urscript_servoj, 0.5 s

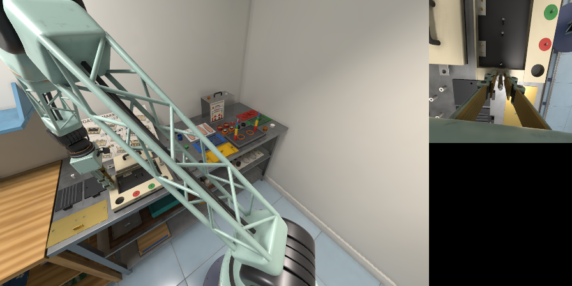R joints -27 44 99 0 37 123, 747 368 77, 0 0 -100, -100 10 0, 25. Torso joints 154. Base. Camera 50 161 743, 63 -44 -64, -57 -82 0
servoj([-0.4750, 0.7758, 1.7220, -0.0025, 0.6418, 2.1477])
rq_move(219)
set_torso([0.154])
set_base([0.000, 0.000, 0.0000])

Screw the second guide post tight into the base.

servoj([-0.4758, 0.7746, 1.7191, -0.0030, 0.6461, 2.4122])
rq_move(233)
